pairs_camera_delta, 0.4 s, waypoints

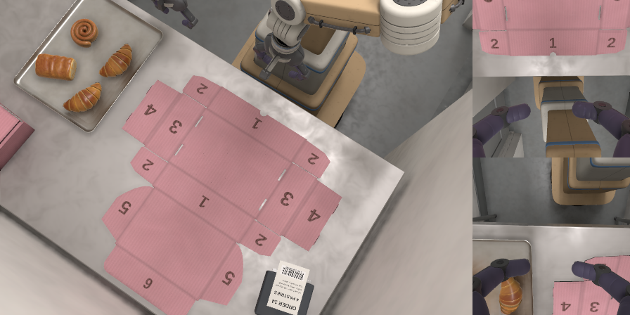R -159 -366 1337, 1 22 98, 82 55 -13, 45, tips 0 -31 130, 0 30 130. L 103 -207 1190, 1 21 98, -85 -51 12, 45, tips 0 31 130, 0 -31 131. Base. Camera 1360, -1 -22 -98

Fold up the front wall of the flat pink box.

R: position x=-2 y=+22 z=+1 rotation rx=-2.1 ry=+4.8 rz=+27.5 thumb thumb_x=+0 thumb_y=+0 thumb_z=+0 index index_x=+0 index_y=+0 index_z=+0 | L: position x=+0 y=+0 z=+0 grip=+1 thumb thumb_x=+0 thumb_y=+0 thumb_z=+0 index index_x=+0 index_y=-1 index_z=+0 | base forward=+0 left=+0 turn_left=+0.0
